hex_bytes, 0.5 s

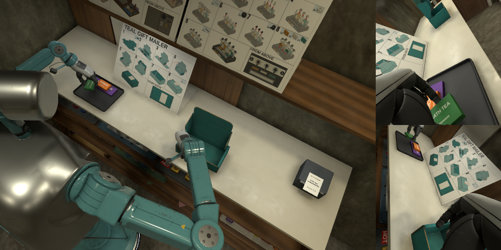R 19 1013 520, -1 100 3, -21 -4 98, 33, tips 15 14 125, 15 80 125, 6 43 74. L -433 1087 905, 0 100 0, -99 0 15, 25, tips 15 -20 124, 15 -74 125, 6 -45 63. Base. Camera 1945, 4 85 53, 100 -5 0

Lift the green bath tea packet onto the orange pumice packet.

800800800800800800A7F80080080080080080080080080078E73B7FF80C80637AE59800800800800800800800800800800800800
